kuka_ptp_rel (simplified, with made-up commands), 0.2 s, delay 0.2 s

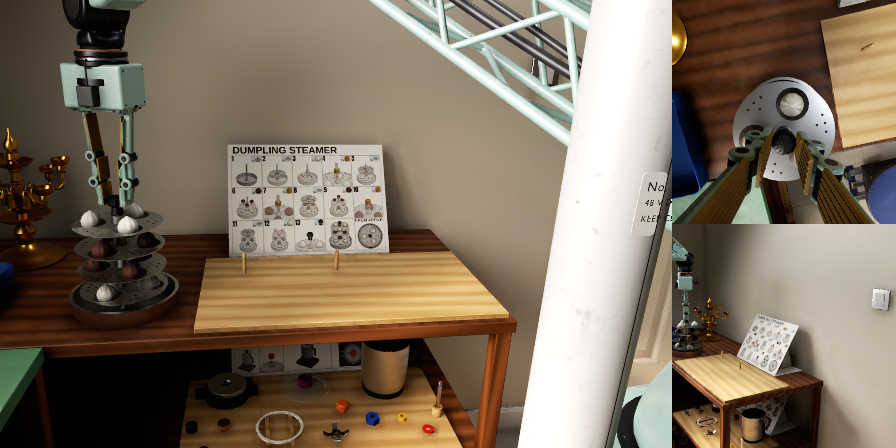R joints -40 56 57 0 67 -119, 812 648 247, 0 0 -100, -36 -93 0, 32. Torso joints 155. Camera -272 401 546, 93 -16 -32, -16 -99 3

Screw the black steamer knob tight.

PTP_REL {A1 -0.04, A2 0.06, A3 -0.12, A4 -0.02, A5 0.03, A6 17.81}
GRIP(21.6)
